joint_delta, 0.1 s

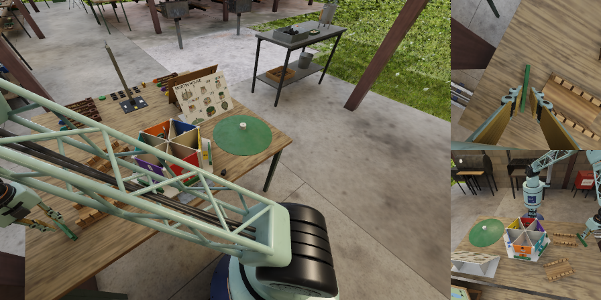R joints -42 57 86 -1 38 21, 696 589 83, 0 -1 -100, 36 -93 1, 23. Torso joints 160. Base. Camera 42 163 848, 53 -40 -74, -61 -80 0

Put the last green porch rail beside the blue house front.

R501499504508495494500 B500500500
